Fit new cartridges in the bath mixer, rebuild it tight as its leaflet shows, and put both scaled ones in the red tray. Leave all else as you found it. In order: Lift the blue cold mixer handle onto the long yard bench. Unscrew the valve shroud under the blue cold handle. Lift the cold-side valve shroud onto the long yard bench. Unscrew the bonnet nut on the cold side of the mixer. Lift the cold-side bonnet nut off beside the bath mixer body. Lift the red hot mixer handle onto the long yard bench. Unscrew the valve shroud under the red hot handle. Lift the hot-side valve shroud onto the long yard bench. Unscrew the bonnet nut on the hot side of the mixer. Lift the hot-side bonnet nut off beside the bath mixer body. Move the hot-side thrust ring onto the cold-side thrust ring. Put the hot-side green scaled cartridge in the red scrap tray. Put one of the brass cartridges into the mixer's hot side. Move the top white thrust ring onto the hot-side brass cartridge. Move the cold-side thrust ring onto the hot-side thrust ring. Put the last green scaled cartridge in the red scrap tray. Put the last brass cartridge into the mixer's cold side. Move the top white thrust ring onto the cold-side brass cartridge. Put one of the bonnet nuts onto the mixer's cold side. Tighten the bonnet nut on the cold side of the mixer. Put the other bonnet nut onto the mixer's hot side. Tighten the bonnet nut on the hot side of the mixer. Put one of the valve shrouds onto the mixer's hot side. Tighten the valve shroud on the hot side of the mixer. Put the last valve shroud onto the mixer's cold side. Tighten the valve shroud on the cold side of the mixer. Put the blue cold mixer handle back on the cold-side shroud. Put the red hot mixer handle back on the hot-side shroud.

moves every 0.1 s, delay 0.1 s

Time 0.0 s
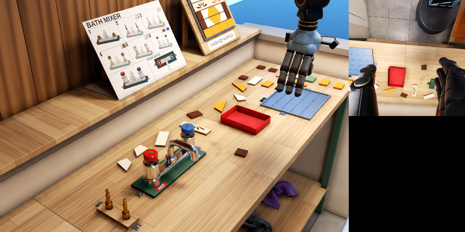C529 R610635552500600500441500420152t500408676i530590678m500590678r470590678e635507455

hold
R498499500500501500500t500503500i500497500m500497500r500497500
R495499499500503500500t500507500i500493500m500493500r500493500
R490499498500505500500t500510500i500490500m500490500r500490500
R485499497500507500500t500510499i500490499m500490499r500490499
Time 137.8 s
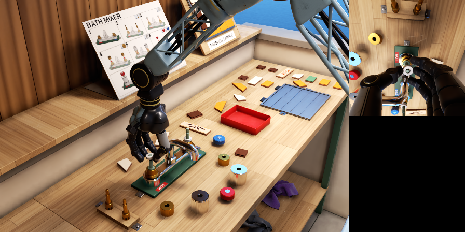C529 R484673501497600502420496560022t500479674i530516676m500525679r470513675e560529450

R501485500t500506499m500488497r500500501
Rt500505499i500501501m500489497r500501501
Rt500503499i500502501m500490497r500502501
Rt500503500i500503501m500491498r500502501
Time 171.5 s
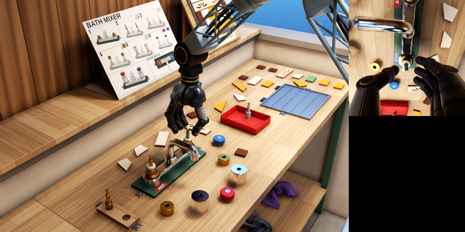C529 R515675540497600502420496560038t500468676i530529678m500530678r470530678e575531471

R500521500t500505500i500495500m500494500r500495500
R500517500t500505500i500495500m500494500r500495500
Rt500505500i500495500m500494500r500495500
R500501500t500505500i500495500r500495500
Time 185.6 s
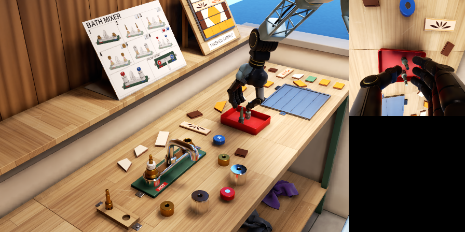C529 R573677592484598512422480559024t500476676i530522678m500524678r470521678e613539497

R462482460m500498500
R457485455
R456488453
R456488453
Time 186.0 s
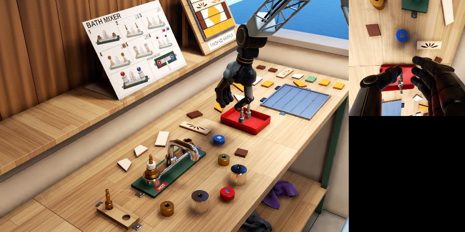C529 R557670576484598512422480559022t500476676i530522678m500522678r470522678e606530486

R456489453
R455490453
R455491452
R455491452
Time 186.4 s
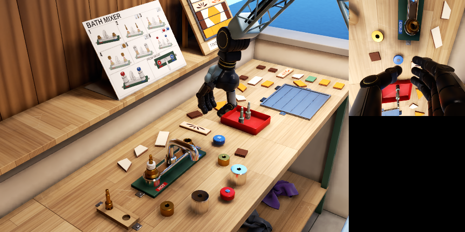C529 R538665556484598512422480559022t500476676i530522678m500522678r470522678e597523474

R456492452
R455493453
R455494453
R455494453
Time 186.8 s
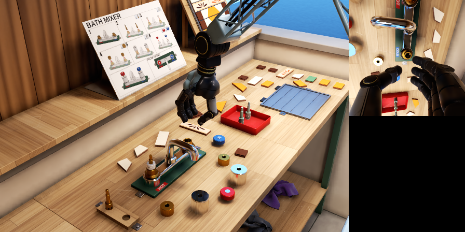C529 R519662537485598512422480559022t500476676i530522678m500522678r470522678e588519463

R456495452
R455496452
R455497452
R455499452
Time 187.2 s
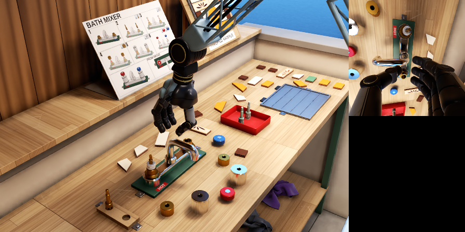C529 R500660517485598512422480559022t500476676i530522678m500522678r470522678e580517452

R455500452
R455501452
R455504452
R456507453
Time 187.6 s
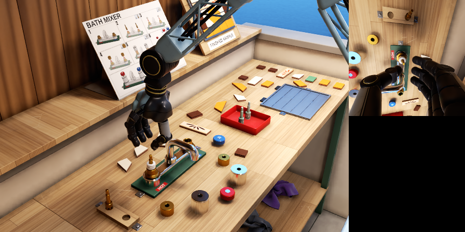C529 R481660497485598512422481559022t500476676i530522678m500522678r470522678e570519443

R456510454
R457515454
R460523458
R467529465
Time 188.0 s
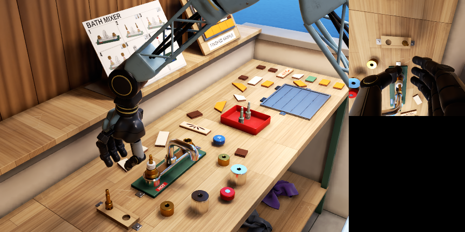C529 R463666478485598512422481559022t500476676i530522678m500522678r470522678e558524434

R479530478
R490524490
R498514498
hold
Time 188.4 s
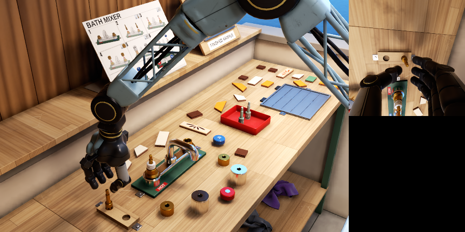C529 R455677470485598512422481559022t500476676i530522678m500522678r470522678e547532431

hold
hold
R499503501
R497508502
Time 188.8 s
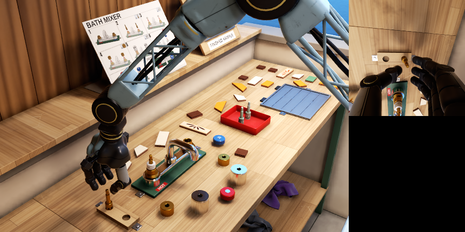C529 R455677470485598512422480559022t500476676i530522678m500522678r470522678e547532431

R497519501
R499529501t500501500i500499500m500499500r500498500
R500531500t500504500i500496500m500495500r500495500
R500524500
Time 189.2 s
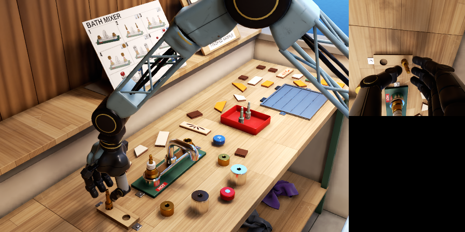C529 R454686470485598512422481559021t500476676i530521678m500521678r470521678e543536432

R500513500t500504500i500496500m500495500r500495500
Rt500504500i500496500m500495500r500495500
Rt500504500i500496500m500495500r500495500
Rt500504500i500496500m500495500r500495500
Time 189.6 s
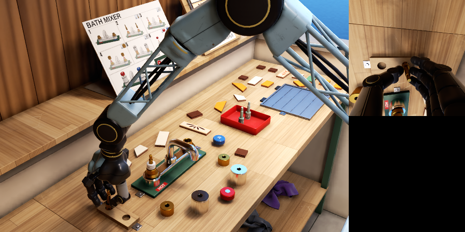C529 R454691470485598512422480559011t500481676i530516678m500515678r470514678e540540433

Rt500499500i500496500m500500499r500495500
Rt500499500i500495500m500500499r500495500
Ri500495500r500496500
Ri500495500
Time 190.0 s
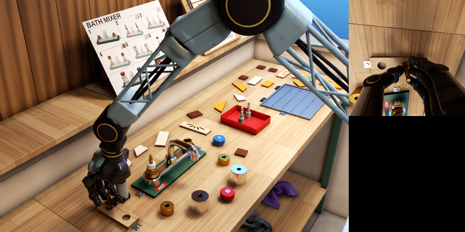C529 R454691470485598512422480559011t500481676i530511678m500515678r470509678e540540433

Rt500502500i500500499
Rt500506498i500500499m500497499r500498499
Rt500509497i500498499m500496499r500497498
Rt500509496i500497499m500495498r500496498
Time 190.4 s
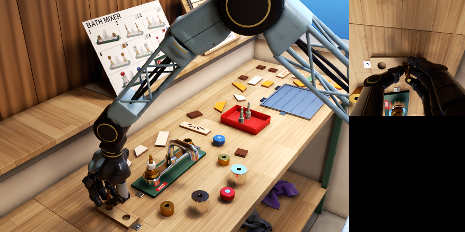C529 R454691470485598512422480559008t500483675i530509677m500515678r470506677e540540433

Rt500508497i500497499m500493498
hold
Rt500506498m500492497
Rm500491497r500499500
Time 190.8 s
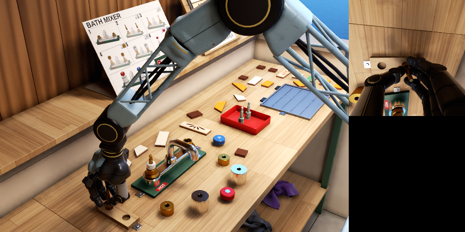C529 R454691470485598512422480559007t500485675i530506676m500516678r470503676e540540433

Ri500499500
hold
R500498500
R500491500
R500482500
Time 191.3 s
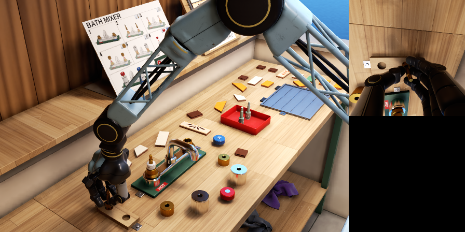C529 R454691470485598512422480559007t500485675i530505676m500516678r470503676e540540433

R501477500
R501478500
R500487500
R500495500
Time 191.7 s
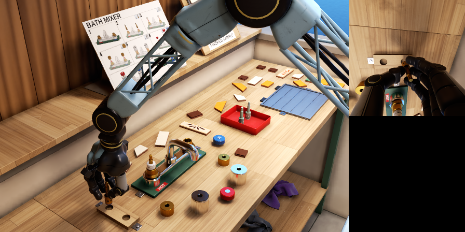C529 R454683470484598512422480559007t500485675i530505676m500516678r470503676e544535432

hold
hold
R502491503
R506481507
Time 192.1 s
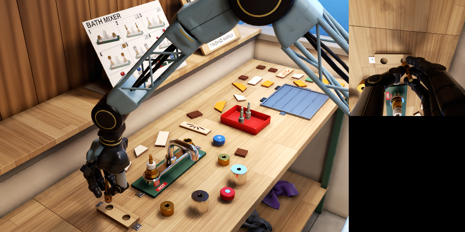C529 R454682470485598512422480559007t500485675i530505676m500516678r470503676e544535432

R515470517m500490497r500499500
R525465527
R532465536
R535468541
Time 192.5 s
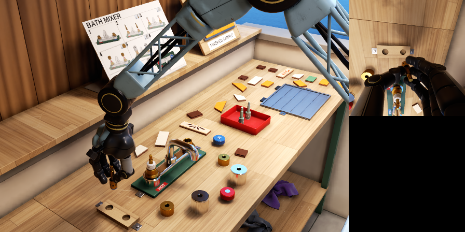C529 R460671477484598512422480559007t500485675i530505676m500516679r470502676e552528434

R537472543
R538475544
R540478545
R541481547
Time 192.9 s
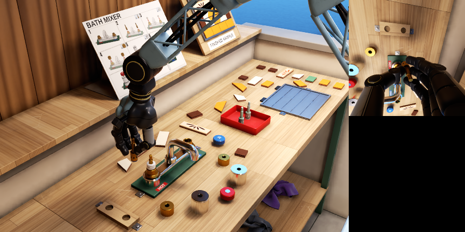C529 R475659494484598512422480559007t500485675i530505676m500515679r470502676e566520440

R541485548
R541489547
R541494547
R541500548500500499500
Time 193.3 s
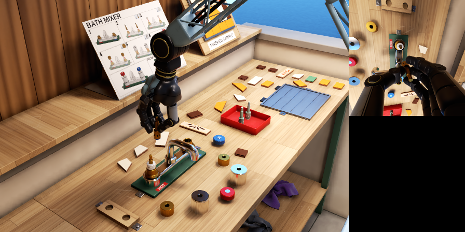C529 R492653513484598512422480559007t500485675i530505676m500515679r470502676e577517447

R541511547t500506498i500499500m500489496
R538521544
R531532535
R522540525
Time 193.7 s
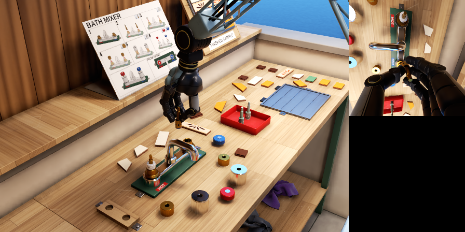C529 R509657532485598512422481559007t500485675i530505676m500515679r470502676e583518457

R512538513
R504528505
R501513501
R500504500500500500500
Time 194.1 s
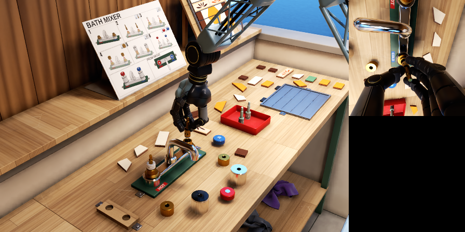C529 R515671539485598511422481559007t500484675i530504676m500515679r470502676e582525467

hold
hold
R500501500500500499500
R500504500499500498500
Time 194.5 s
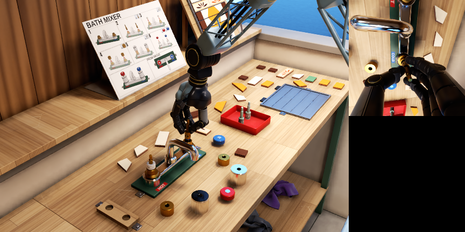C529 R516672540485598511422481559007t500484675i530504676m500515679r470502676e581525467

R499508501
R500511501
R501511500
R501511499
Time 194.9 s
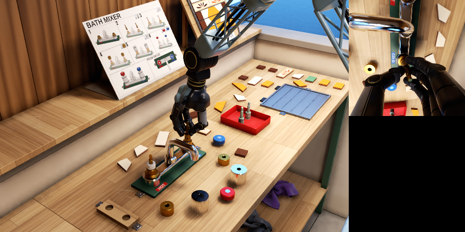C529 R515676540487599510421483559007t500484675i530504676m500515679r470502676e579528469

R500512500
R500511500
R500508500
R500505500
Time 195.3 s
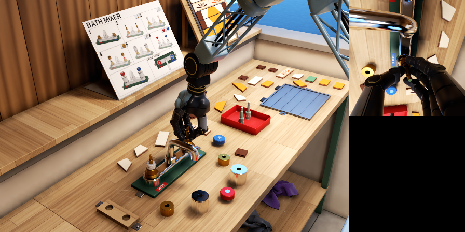C529 R515680540487599510421483560007t500484675i530504676m500515679r470502676e578529471

R500503500
hold
hold
Rt500505499m500492497
Rt500502500m500497499
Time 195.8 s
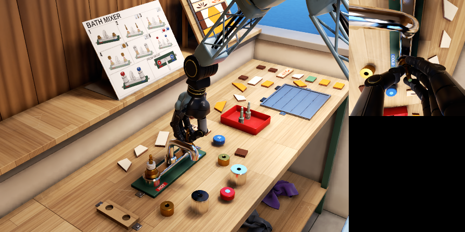C529 R515682540487599510421483559007t500484675i530504676m500515679r470502676e577530471

Rt500499500m500501500
Ri500501500r500501500
Ri500502500m500501500r500502500
Rt500499500
Rt500496499i500504500m500503499r500504500
Rt500492500i500510501m500506499r500510501
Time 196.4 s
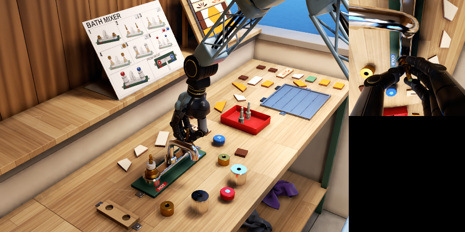C529 R515682540487599510421483559011t500483676i530506676m500517679r470503676e577530471

Rt500492500i500512501m500505499r500514501
Rt500496500i500510501m500502500r500513501
Rt500500501i500506501m500499500r500508501
Rt500502500r500504501
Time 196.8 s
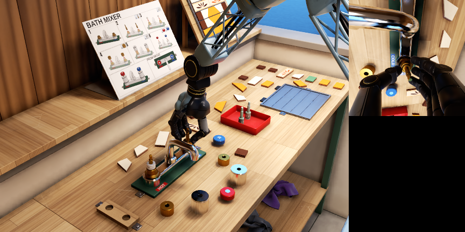C529 R515682540487599510421483559022t500476676i530518677m500522678r470517677e577530471

Rr500502501
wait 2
R500489500499500500500t500496500i500505500m500504500r500505500
R500476500499500499500t500493500i500508500m500507500r500508500
R500465500499500499500t500491500i500509500m500508500r500509500
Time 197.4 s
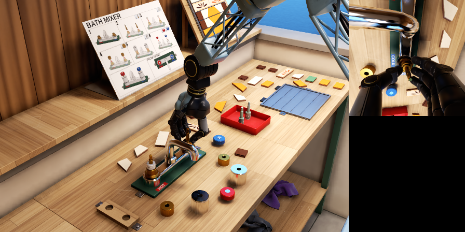C529 R515681540487599510421484560021t500477676i530520678m500521678r470520678e578530471

R498463497499500498500t500494500m500506500
R488465485498500498500
R476471470498500497500
R464481455498500497500
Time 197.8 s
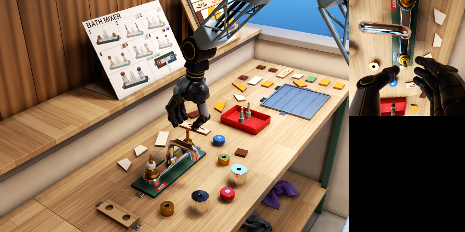C529 R514666538489599508421486560037t500469676i530529678m500529678r470529678e581524465

R459491448498500497500
R457498445498500497500
R457503446498500497500
R460514450498500497500
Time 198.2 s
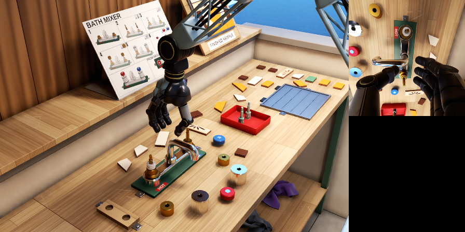C529 R498661518493600506421491560037t500469676i530529678m500530678r470529678e573522454

R468523459498500497500
R482526476498500498500
R493520492
R500512500
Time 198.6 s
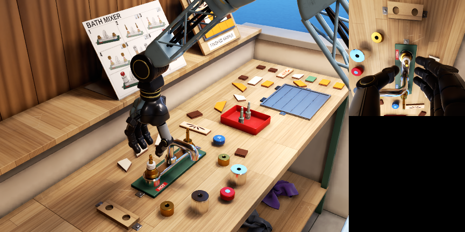C529 R484669501497600503421496561037t500469676i530529678m500530678r470529678e562527449

hold
hold
hold
R500508500
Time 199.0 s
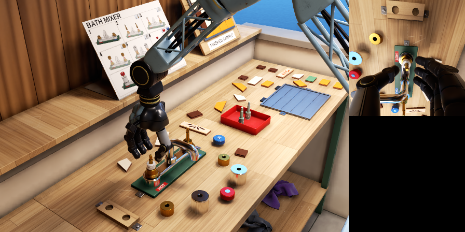C529 R484672500497600503421496561037t500469676i530529678m500530678r470529678e561528450

R500517500t500502500i500499500m500499500r500498500
R499523499t500505500i500496500m500495500r500495500
R500520500r500495500
R500512500t500505500i500496500m500495500r500495500
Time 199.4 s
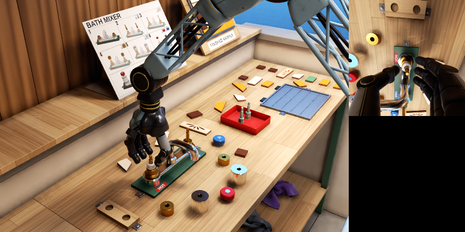C529 R484678500497600503421496561034t500470676i530528678m500528678r470528678e559531452

Rt500505500i500496500m500495500r500495500
R500500500i500496500m500496500
Rt500502499i500499500m500499499r500499499
R500498500t500508497i500497499m500496498r500496498
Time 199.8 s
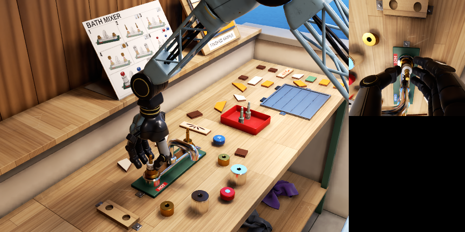C529 R484681500497600503421496561025t500475676i530523678m500523678r470522678e557532452

R500487500t500514494i500495498m500492497r500494497
R501474500t500512496m500492498r500495499
R501467500i500496499m500490497r500496499
R500470500m500488497r500498500
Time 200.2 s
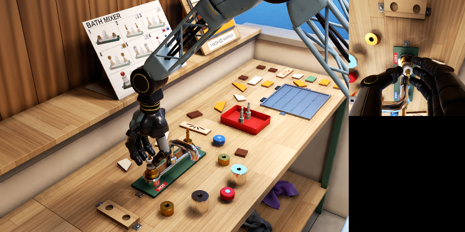C529 R484676500497600503421496561022t500480674i530519676m500525678r470517676e560530451

R499482500t500507498
R500493500t500506498
Rt500505499i500501501m500489497
Rt500505499m500491498r500501501
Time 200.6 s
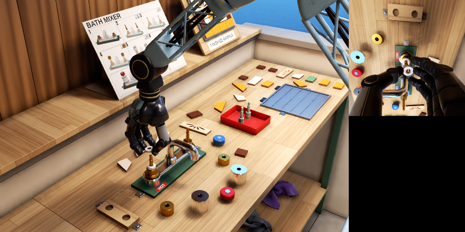C529 R484667500497600503421496561022t500480674i530517676m500525678r470515676e563526449

R500499501t500504499i500502501
R503494504t500504499r500501501
R508488510t500503499m500492498
R518485522t500502500r500501500
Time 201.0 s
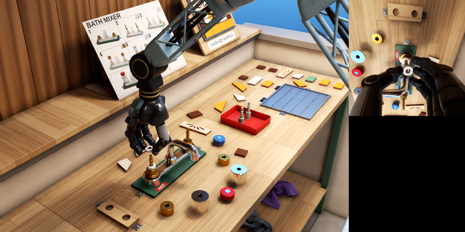C529 R484667501497600503421496561023t500479675i530518677m500525679r470516677e563526449

R526486534t500501500i500501500m500493498r500502500
R532489542i500502501
R535493546t500501500r500502501
R537498547m500494499
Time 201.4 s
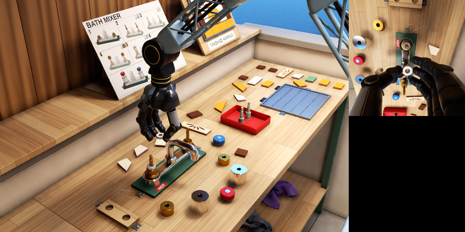C529 R494661513497600503421496561023t500477676i530519677m500524678r470518677e570523453

R536503547m500495499
R534509544i500501500
R530514539t500502499m500496499
R521516527
